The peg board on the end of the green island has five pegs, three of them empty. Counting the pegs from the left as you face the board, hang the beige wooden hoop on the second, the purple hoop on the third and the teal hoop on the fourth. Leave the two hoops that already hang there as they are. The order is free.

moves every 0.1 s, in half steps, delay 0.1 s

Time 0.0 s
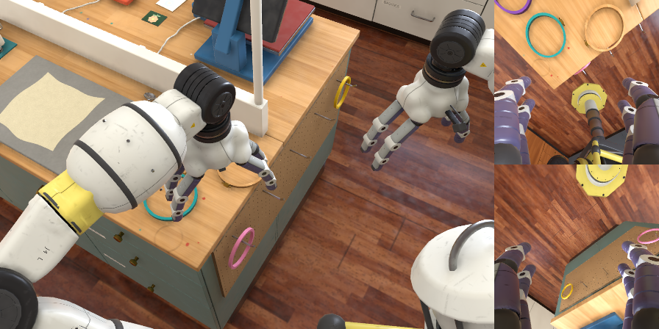C557 R594745425500600500406500467202t529383735i529616735m471616735r471384735e689683360 L473741391500600500594500533202t529617735i529383734m471383734r471617734e398667300

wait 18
Lt500498500i500503500m500503500r500497500
Lt500501499i500504501m500504501r500496501
Lt500478507i500517505m500517505r500483505
Lt500474508i500517505m500517505r500483505
Lt500474508i500517505m500517505r500483505
Lt500473506i500517504m500517504r500483504
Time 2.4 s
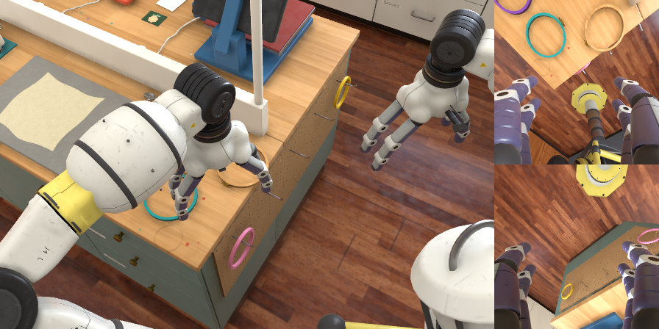C557 R594745425500600500406500467202t529383735i529616735m471616735r471384735e689683360 L473741391500600500594500533169t529594741i529399739m471399739r471601739e398667300

Lt500473504i500518503m500518503r500482503
Lt500473503i500518503m500518503r500482503
Lt500475501i500518502m500518502r500482502
Lt500481499i500518501m500518501r500482501
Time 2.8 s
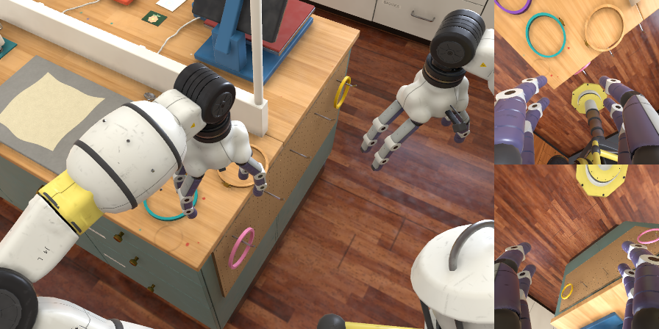C557 R594745425500600500406500467202t529383735i529616735m471616735r471384735e689683360 L473741391500600500594500533116t529562747i529420743m471420743r471580743e398667300

Li500518501m500518501r500482501
Lt500491497i500518500m500518500r500482500
Lt500490496i500517499m500517499r500483499
Rt500506500i500494500m500494500r500506500 L496502502t500496489i500480496m500480496r500520496
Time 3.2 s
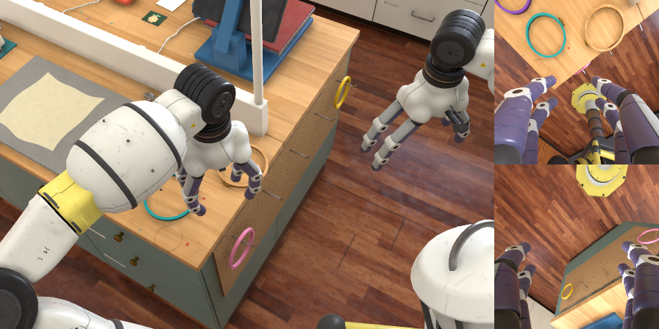C557 R594745425500600500406500467202t529383735i529616735m471616735r471384735e689683360 L473741391500600500594500533076t529544744i529442744m471442744r471558744e398667300

Rt500512500i500488500m500488500r500512500 L477510509500496500500t500496480i500465491m500465491r500535491
Rt500511500i500489500m500489500r500511500 L454520521500492500500t500498470i500478491m500478491r500522491
Rt500509499i500489499m500489499r500511499 L430532532500488500500i500487494m500487494r500512494
Rt500506500i500489500m500489500r500511500 L416538539500486500500t500495487i500505498m500505498r500495498
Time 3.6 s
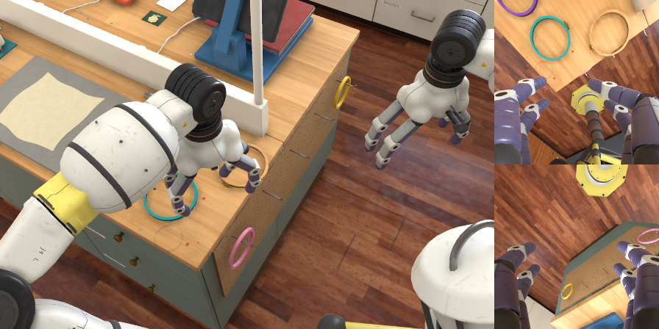C557 R594745425500600500406500467184t529395735i529604735m471604735r471396735e690683360 L466744394500600500593500537091t529536718i529419736m471419736r471581736e396669300

Rt500505500i500489500m500489500r500511500 L406542545500482500500i500511500m500511500r500489500
Rt500506500i500488500m500488500r500512500 L401544544502482501500i500511500m500511500r500489500
Rt500507500i500489500m500489500r500511500 L398544545501480503500i500511500m500511500r500489500
Rt500508500i500489500m500489500r500511500 L400542543502480504500i500511500m500511500r500489500
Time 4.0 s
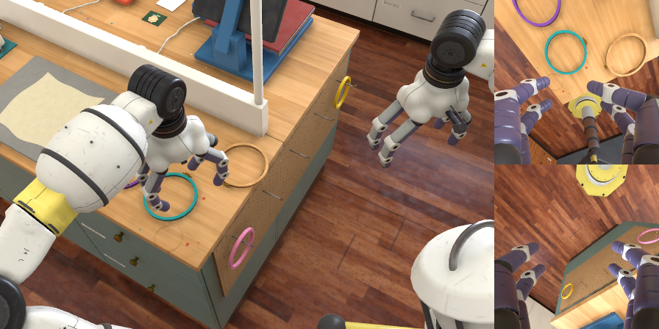C557 R594745425500600500406500467161t529403735i529590735m471590735r471410735e690683360 L447752402502600499588498548078t529532711i529428735m471428735r471572735e389678301

Rt500508500i500488500m500488500r500512500 L398542545501480506500i500512500m500512500r500488500
Rt500509500i500488500m500488500r500512500 L397542544501480506500t500503507i500512500m500512500r500488500
Rt500509500i500488500m500488500r500512500 L400540543501480506500t500511514i500512500m500512500r500488500
Rt500510500i500488500m500488500r500512500 L400540543504478505500t500511513i500512498m500512498r500488498
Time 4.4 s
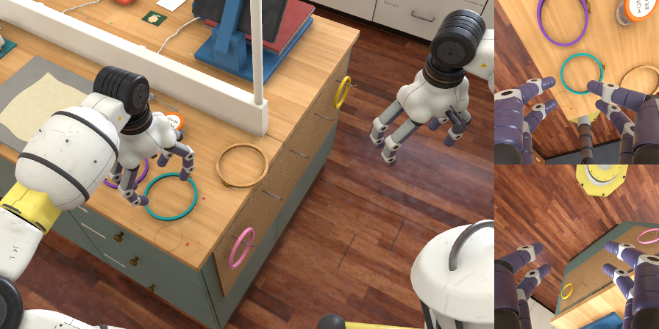C557 R594745425500600500406500467136t529414735i529576735m471576735r471424735e690683360 L426761411502600498580499560067t529534715i529441735m471441735r471558735e384685302

Rt500510500i500488500m500488500r500512500 L398540542504478505500i500512491m500512491r500488491
Rt500510500i500488500m500488500r500512500 L398542542502480504500i500512484m500512484r500488484e487528513
Rt500510500i500488500m500488500r500512500 L398540542501482506500t500501501i500513479m500513479r500487479e491524518
Rt500510500i500488500m500488500r500512500 L401540541503482507500i500511485m500511485r500489485
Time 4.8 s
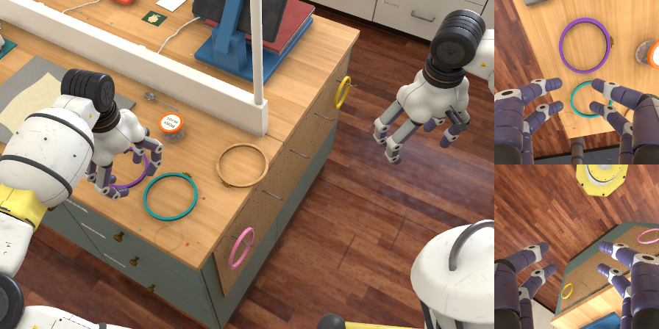C557 R594745425500600500406500467109t529427735i529562735m471562735r471438735e690683360 L405769420503600499570499571060t529544725i529458723m471458723r471541723e381691305

Rt500511500i500488498m500488498r500512498 L409536539503482507500i500510492m500510492r500490492
Rt500512500i500488490m500488490r500512490 L424530535504486505500t500499500i500497501m500497501r500503501
Rt500512500i500488484m500488484r500512484 L446522525504490505500t500490491i500505496m500505496r500495496
Rt500512500i500488479m500488479r500512479 L467512515t500494489i500505499m500505499r500495499
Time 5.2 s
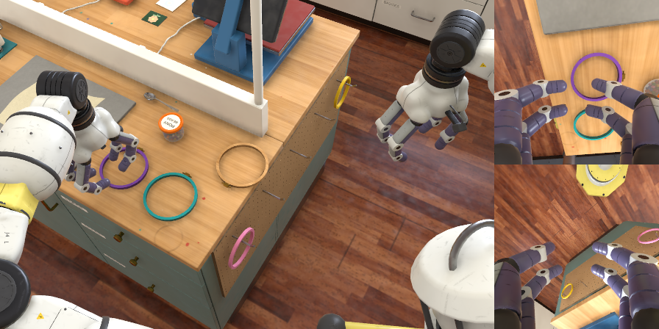C557 R594745425500600500406500467079t529441735i529545729m471545729r471455729e690683360 L388777428502600499562499579052t529544725i529466712m471466712r471534712e381695310

Rt500512492i500489485m500489485r500511485 L486504508t500487486
Rt500512485i500490492m500490492r500510492 Lt500498494i500501500m500501500r500499500
Rt500511481i500491498m500491498r500509498 Lt500489493i500513495m500513495r500487495
Rt500512484i500494500m500494500r500506500 L500498500t500495499i500501500m500501500r500499500
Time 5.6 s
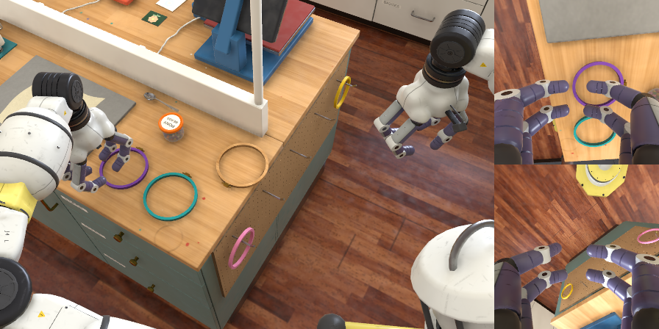C557 R594745425500600500406500467048t529458724i529531711m471531711r471469711e689683360 L385778429501600500561500580035t529532712i529472710m471472710r471528710e381695311

Rt500510490i500497500m500497500r500503500 Lt500494497i500507498m500507498r500493498
Rt500508495 Lt500500501i500495503m500495503r500506503
Rt500496501i500499499m500499499r500501499 Lr500504502
Rt500500499i500496498m500496498r500504498 L500502500
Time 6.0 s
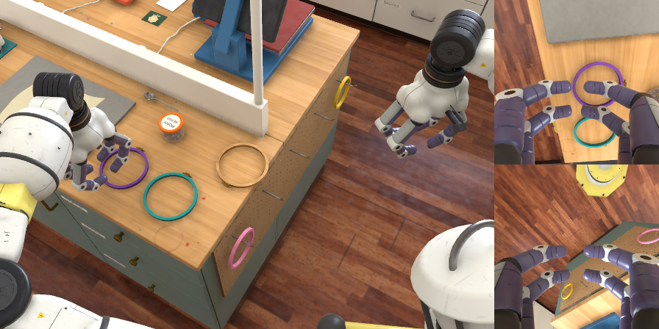C557 R594745425500600500406500467032t529470710i529527711m471527711r471473711e689683360 L384778429500600500561500580024t529526710i529477709m471477709r471524709e381695311

Rt500503500i500499500m500499500r500501500 L501520498
Rt500507497i500496498m500496498r500504498 L502542497i500499500m500499500
Rt500504500i500502501m500502501r500498501 L503560495
Rt500502500 L502558497
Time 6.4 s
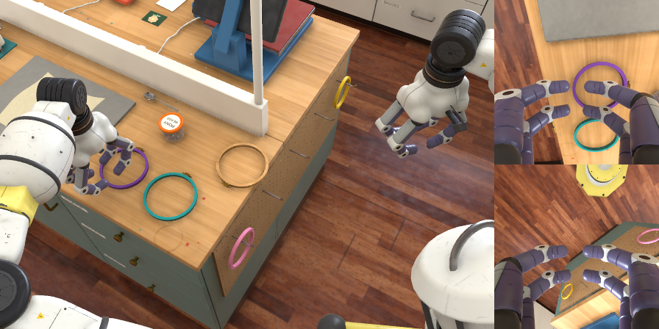C557 R594745425500600500406500467027t529472710i529524709m471524709r471476709e690683360 L385783428500600500561500580028t529527710i529474711m471474711r471527711e380697311

L502544497
L501528498
L500512500
L500504500
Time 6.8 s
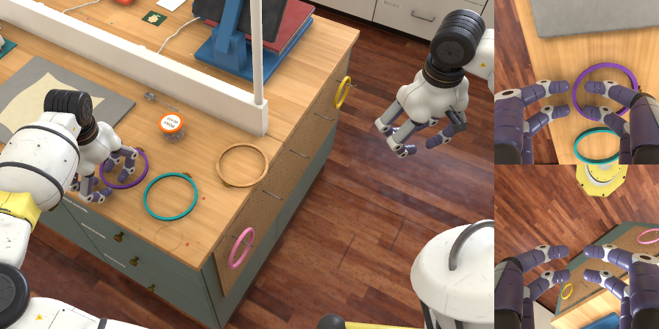C557 R594745425500600500406500467028t529473710i529527710m471527710r471473710e689683360 L385792428500600500561500580028t529527710i529473711m471473711r471527711e378700310

hold
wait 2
L500504500
L500508500
L500510500
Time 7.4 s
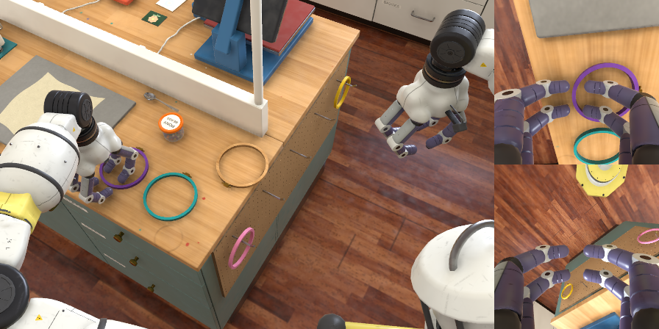C557 R594745425500600500406500467028t529473710i529527710m471527710r471473710e689683360 L385792428500600500561500580028t529527710i529473711m471473711r471527711e378701310

L500508500
L500508500
L500508500
L500500500
hold
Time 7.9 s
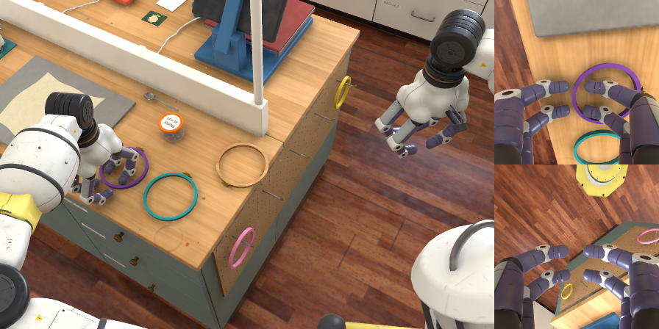C557 R594745425500600500406500467028t529473710i529527710m471527710r471473710e689683360 L385794428500600500561500580028t529527710i529473710m471473710r471527710e377701310

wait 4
Lt500495500i500505500m500505500r500495500
hold
Lt500495500i500505500m500505500r500495500
Lt500497500i500505500m500505500r500495500
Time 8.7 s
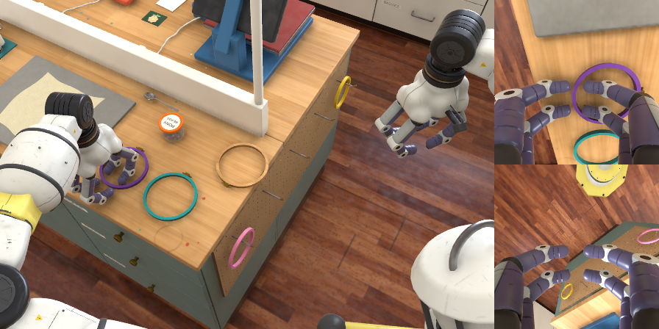C557 R594745425500600500406500467028t529473710i529527710m471527710r471473710e689683360 L385793428500600500561500580021t529523710i529477710m471477710r471523711e377701310

Lt500497500i500505500m500505500r500495500
Lt500497500i500505500m500505500r500495500
Lt500497500i500505500m500505500r500495500
Lt500496500i500505500m500505500r500495500
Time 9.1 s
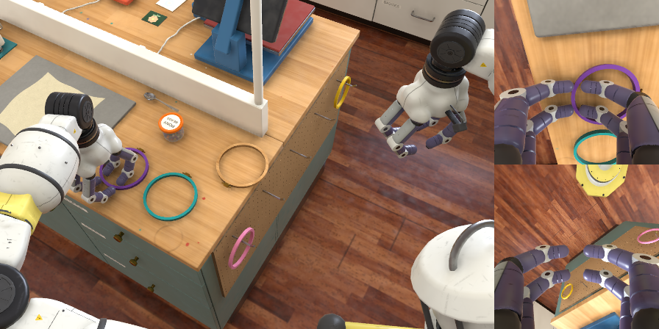C557 R594745425500600500406500467028t529473710i529527710m471527710r471473710e689683360 L385793428500600500561500580012t529520710i529482710m471482710r471518711e377701310

Lt500500499i500501499m500501499r500498499
Lt500497497i500506496m500505496r500494496
Lt500495496i500510494m500510494r500490494
Lt500493496i500512493m500512493r500488493
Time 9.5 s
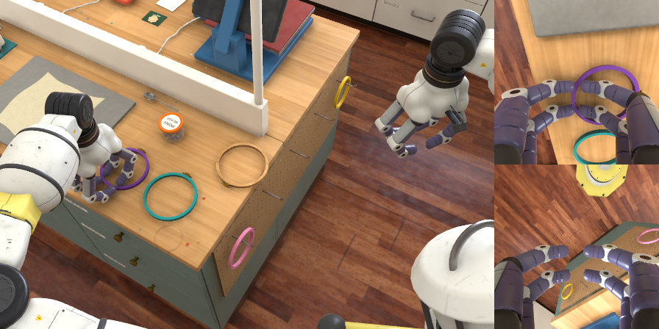C557 R594745425500600500406500467028t529473710i529527710m471527710r471473710e689683360 L385793428500600500561500580010t529519710i529483711m471483710r471517711e377701310

Lm500512494
hold
L500494500
L500482500
R498500499501500503500 L504466500498498499500
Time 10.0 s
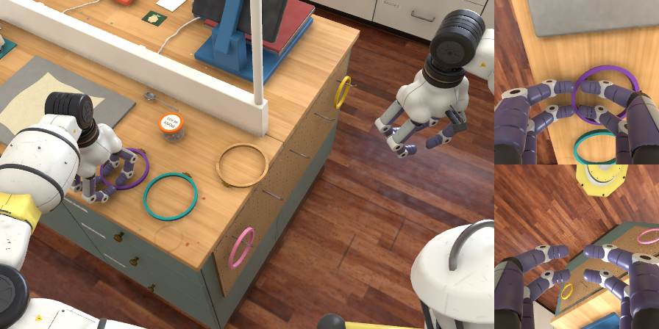C557 R594745425500600500406500467028t529473710i529527710m471527710r471473710e689683360 L385793428500600501561499580010t529519710i529484710m471484710r471517711e377701310

R494500498500500507500 L513450501498500499500
R488502500503500514500 L525440502498502496500
R481506500502502523500 L538434503498504492500
R475506498504502531500 L553434503498506489500
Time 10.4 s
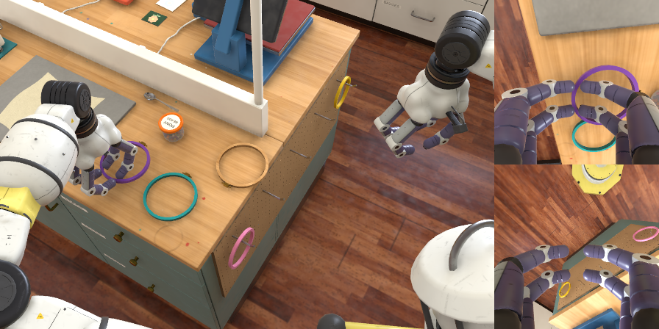C557 R592745425494600501406495467028t529473710i529527710m471527710r471473710e692684360 L389782428502600500561499579010t529519710i529484710m471484710r471517711e380697310

R472506499505502536500 L565440506497508486500
R469504500505502541500 L570446506498508485500
R466504498504502543500 L570454506497508482500
R466506498504502543500 L573458504497510482500
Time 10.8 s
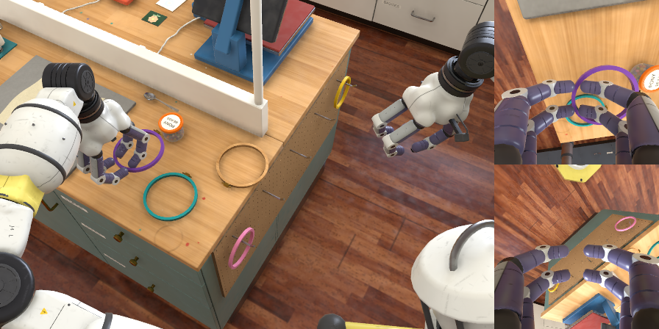C557 R584746425470595505409473468028t529473710i529527710m471527710r471473710e705690359 L402770429512599499565493576010t529519710i529484710m471484710r471517711e383692312

R466504498504500543500 L575466505497510482500
R466504498503500544500 L578470504498510480500
R466504498504502545500 L579478502499510478500
R464506496504502545500 L577484501499510478500
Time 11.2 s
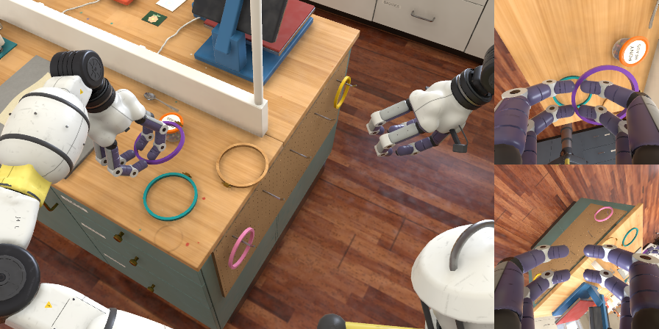C557 R576747425446583509419451467028t529473710i529527710m471527710r471473710e719702359 L418763430523597496569486571010t529519710i529484710m471484710r471517711e385690316

R464504494504500543500 L578488500501510477500
R464504496504500543500 L582494502499510476500
R462504497503500544500 L582500502500510474500
R464504496503500544500 L584502501502510475500
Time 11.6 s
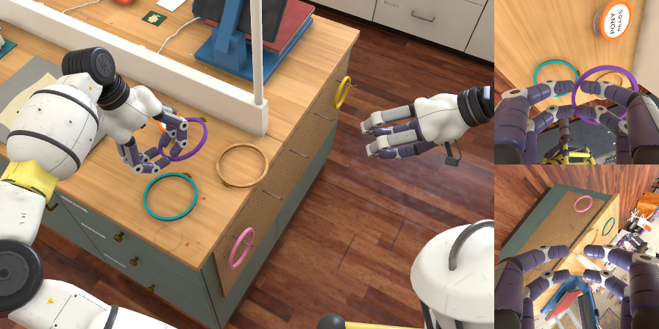C557 R567746424425565512435432466028t529473710i529527710m471527710r471473710e730716359 L435761430536593494571476566010t529519710i529484710m471484710r471517711e386691318

R464506496503500544500 L584506501503510473500e485534512
R463504495506500544500 L587510498504512472500
R460506496506500544500 L588514499503512469500
R460506496503500544500 L591516498503510469500
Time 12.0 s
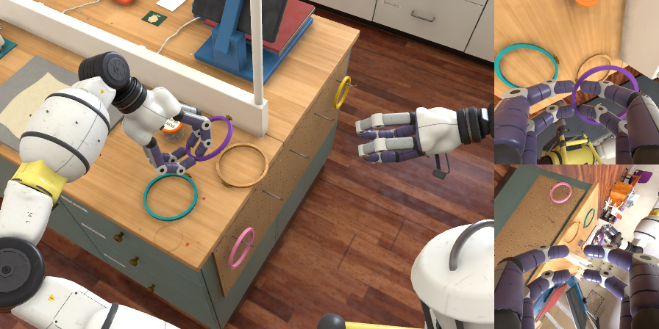C557 R559746424410541514456418464028t529473710i529527710m471527710r471473710e737733359 L454762430550586492572464559010t529519710i529484710m471484710r471517711e385695321

R460506496503500544500 L594516498505510470500
R462506497503500544500 L592518497506510468500
R461506494504500545500e486642503 L595518496507510467500
R463508495504500543500e476642501 L595520496507508467500
